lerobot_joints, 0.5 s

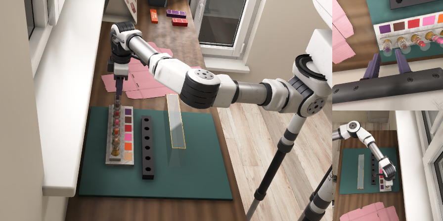R joints -18 99 94 80 81 87 115, 799 -216 936, 1 1 -100, -7 100 1, 36. Torso joints 636. Base. Camera 803 848 1723, -14 -76 -63, -99 7 13
{"j1.pos": -18.3, "j2.pos": 99.0, "j3.pos": 94.5, "j4.pos": 79.6, "j5.pos": 81.2, "j6.pos": 87.3, "j7.pos": 115.4, "grip.pos": 33, "t1.pos": 636.2, "forward.pos": 0.0, "left.pos": 0.0, "turn_left.pos": 0.0}

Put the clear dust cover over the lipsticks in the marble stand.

{"j1.pos": -21.6, "j2.pos": 103.0, "j3.pos": 92.5, "j4.pos": 87.5, "j5.pos": 77.8, "j6.pos": 88.3, "j7.pos": 90.7, "grip.pos": 56, "t1.pos": 636.2, "forward.pos": 0.0, "left.pos": 0.0, "turn_left.pos": 0.0}
